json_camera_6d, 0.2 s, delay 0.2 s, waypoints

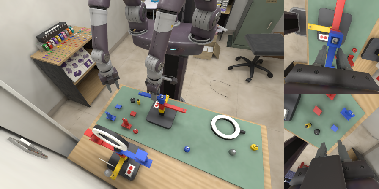R -163 -36 780, 10 62 78, -90 39 -19, 36. L 71 8 725, 9 61 78, -41 74 -53, 32. Base. Camera 765, -11 -62 -78
{"right": {"position": [-0.163, -0.036, 0.780], "rotation": [0.420, 0.685, -0.595, -0.902, 0.390, -0.187], "gripper": 0.036}, "left": {"position": [0.071, 0.008, 0.725], "rotation": [0.906, 0.277, -0.321, -0.414, 0.739, -0.531], "gripper": 0.032}, "base": [0.000, 0.000, 0.000]}

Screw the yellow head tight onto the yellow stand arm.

{"right": {"position": [-0.163, -0.037, 0.781], "rotation": [0.420, 0.685, -0.595, -0.902, 0.390, -0.187], "gripper": 0.036}, "left": {"position": [0.069, -0.009, 0.704], "rotation": [0.906, 0.278, -0.319, -0.414, 0.738, -0.532], "gripper": 0.032}, "base": [0.000, 0.000, 0.000]}
